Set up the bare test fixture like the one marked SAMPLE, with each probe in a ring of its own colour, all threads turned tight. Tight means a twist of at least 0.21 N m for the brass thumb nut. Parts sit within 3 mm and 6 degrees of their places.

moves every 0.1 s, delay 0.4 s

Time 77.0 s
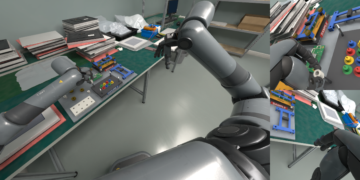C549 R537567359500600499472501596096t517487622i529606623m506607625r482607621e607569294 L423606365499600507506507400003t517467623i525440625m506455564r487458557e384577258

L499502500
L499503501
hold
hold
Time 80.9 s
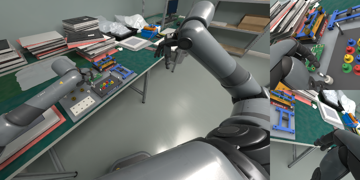C549 R537567359500600499472501596096t517487622i529606623m506607625r482607621e607569294 L420604364499600507506507400016t517476623i526431625m506456575r487460566e383576256

L454512481
L455515481
L456516482
L461517484
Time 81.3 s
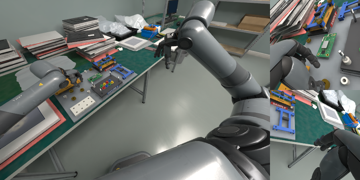C549 R537566359500600499472501596096t517487622i529606623m506607625r482607621e607569295 L402605357499600507507507401016t517476623i526431625m506456575r487460566e377573244

L467518486
L478518491
L488516495e499499496
L496510498
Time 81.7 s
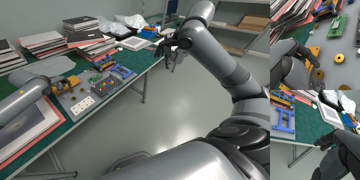C549 R537566359500600499472501596096t517487622i529606623m506607625r482607621e607569295 L384612350499600507507507400016t517476623i526431625m506456575r487460566e374570233

R501500500
hold
hold
R499500500
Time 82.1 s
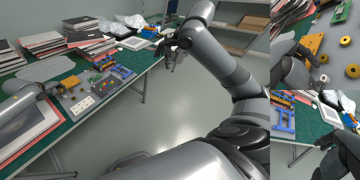C549 R537566359500600499472501596096t517487622i529606623m506607625r482607621e607569295 L377618347499600507507507400016t517476623i526431625m506456575r487460566e373570229

hold
L500503500
L500508499
L501511499
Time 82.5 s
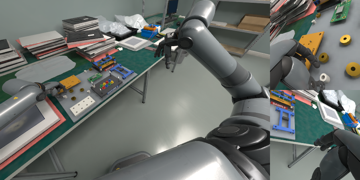C549 R537566359500600499472501596096t517487622i529606623m506607625r482607621e607569295 L377618347499600507507507400016t517476623i526431625m506456575r487460566e373570229

L501512500
L501509500
hold
hold
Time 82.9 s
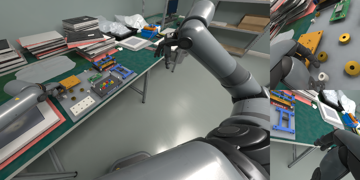C549 R536566359500600499472501596096t517487622i529606623m506607625r482607621e607569295 L377621347499600507507507400016t517476623i526431625m506456575r487460566e373571229

Lt500498500i500503500
Lt500495500i500506500
hold
Lt500496500i500506500
Lt500496500i500506500
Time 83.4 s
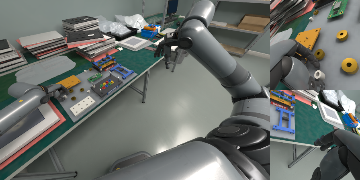C549 R536566359500600499472501596096t517487622i529606623m506607625r482607621e607569295 L377623347499600507507507400016t517476623i526431625m506456575r487460566e374572229

L500500500i500506500
Lt500496500i500506500
Lt500498500i500503499
Lt501494498i500506497m500500498r500500499
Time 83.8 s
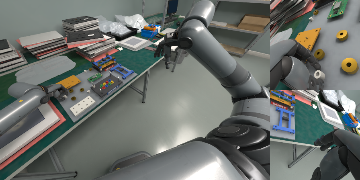C549 R536566359500600499472501596096t517487622i529606623m506607625r482607621e607569295 L377623347499600507507507400008t517471623i525438625m506456575r487460566e374572229

Lt501490497i499510496m500500497r500500497
L500499500i499510496
L504490500t502490497i499510496m500500497r500500497
L510479501m500500497r500500497
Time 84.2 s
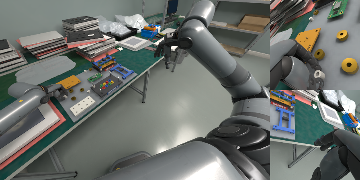C549 R536566359500600499472501596096t517487622i529606623m506607625r482607621e607569295 L377623347499600507507507400005t517470624i525441625m506456575r487460566e374572229

L523474502m500500497r500500497
L537474502i499510497m500500497r500500497
R501500500 L545476504
L547479504m500500497r500499497
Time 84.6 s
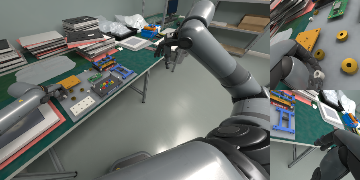C549 R537566359500600499472501596096t517487622i529606623m506607625r482607621e607569295 L379620347499600507507507401003t516469623i524442624m506456571r487460563e373571229

L548481503
L548482503t503490498m500500497
L547483502r500499499
L548484503e507504524
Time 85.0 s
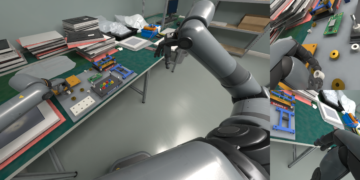C549 R537566359500600499472501596096t517487622i529606623m506607625r482607621e607569295 L394610348499600507507507401003t516469623i524442625m506456568r487460560e374571233

L549486503e509504527
L550488503500500499500e512506529
L546491502
R499500500 L541495502
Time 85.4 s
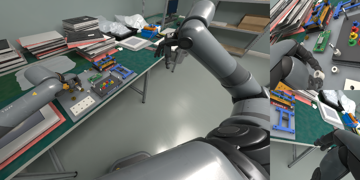C549 R537566359500600499472501596096t517487622i529606623m506607625r482607621e607569295 L415602348499600507507507401003t516469623i524442625m506456564r487458557e376573242

L529502502
L517507501
L507506500
hold
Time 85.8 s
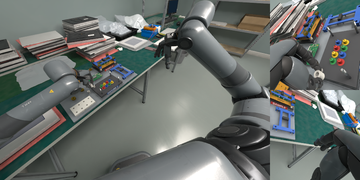C549 R537567359500600499472501596096t517487622i529606623m506607625r482607621e607569295 L435598349500600507507507401003t516469623i524442625m506456564r487458557e382576254

L500500500500500500500
hold
L501501500t504490497m500499499r500499499
L501505499
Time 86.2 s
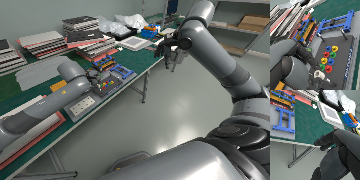C549 R536566359500600499472501596096t517487622i529606623m506607625r482607621e607569295 L441600350500600507508507401003t516469623i524442625m506456564r487458557e384578256

L502508498
L501508498
R501500500 L501506499
L500505500
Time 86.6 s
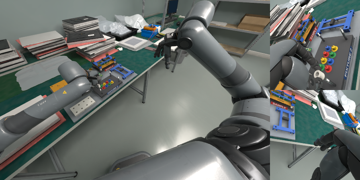C549 R536567359500600499472501596096t517487622i529606623m506607625r482607621e607569295 L442601350500600507508507401004t517469623i524442625m506455563r486457556e384578256

L500504500
L500503500
hold
hold
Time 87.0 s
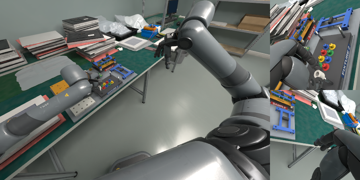C549 R537567359500600499472501596096t517487622i529606623m506607625r482607621e607569294 L442604349500600507508507401004t517469623i524442625m506455563r486457556e384580255

R499500500 L499498500
L499494500
L499492500
L500492500
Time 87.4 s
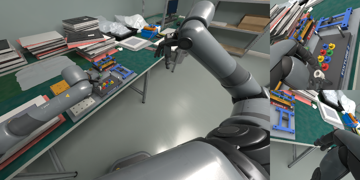C549 R537567359500600499472501596096t517487622i529606623m506607625r482607621e607569295 L442604349500600507507507401004t517469623i524442625m506455563r486457556e384580256

L500495500
L500498500
hold
hold
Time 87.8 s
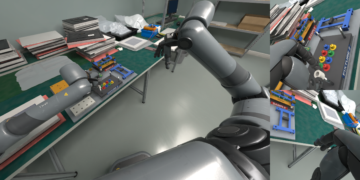C549 R536567359500600499472501596096t517487622i529606623m506607625r482607621e607569295 L442601349500600507508507401004t517469623i524442625m506455563r486457556e384579256

L500503500
L499506500
L499507500
L499505501
L500505500
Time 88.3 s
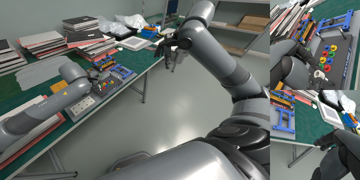C549 R537566359500600499472501596096t517487622i529606623m506607625r482607621e607569295 L442601349500600507508507401004t517469623i524442625m506455563r486457556e384579256

L501505500
hold
hold
hold
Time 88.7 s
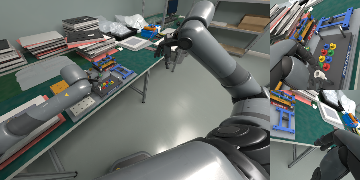C549 R537567359500600499472501596096t517487622i529606623m506607625r482607621e607569295 L441604349500600507508507401004t517469623i524442625m506455563r486457556e384580255

L500505499
L500509498
L500509499
L500506500
L500504500
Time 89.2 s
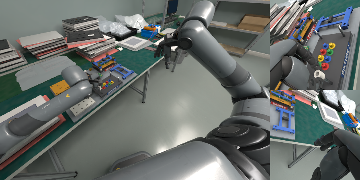C549 R537567359500600499472501596096t517487622i529606623m506607625r482607621e607569295 L442605350500600507508507401004t517469623i524442625m506455563r486457556e385581255

L499503500
L498503501
L498502502
hold
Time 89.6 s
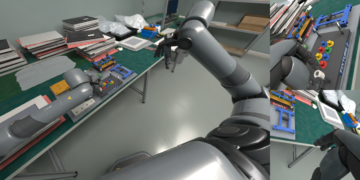C549 R537566359500600499472501596096t517487622i529606623m506607625r482607621e607569295 L442608349500600507507507401004t517469623i524442625m506455563r486457556e385582254

hold
hold
hold
L501508499e499499499
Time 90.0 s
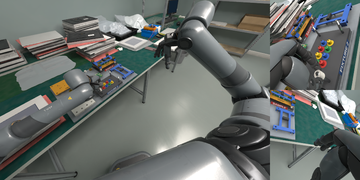C549 R537567359500600499472501596096t517487622i529606623m506607625r482607621e607569295 L441609350500600507508507401004t517469623i524442625m506455563r486457556e385582254

L501515498
L501518499
L501516499
L500512499
L500508500
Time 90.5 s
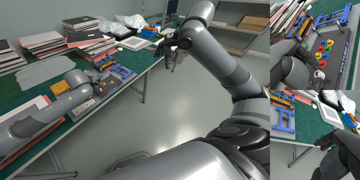C549 R536566359500600499472501596096t517487622i529606623m506607625r482607621e607569295 L441611349500600507507507401004t517469623i524442625m506455563r486457556e385582254

hold
hold
L500500499
hold
